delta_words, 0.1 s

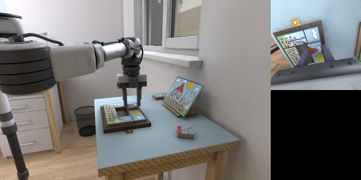R -17 230 596, 0 100 -1, 97 0 26, 44. Base. Camera 1013, 0 28 96, 100 2 0

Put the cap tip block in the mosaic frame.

R left 2 down 5 close 10
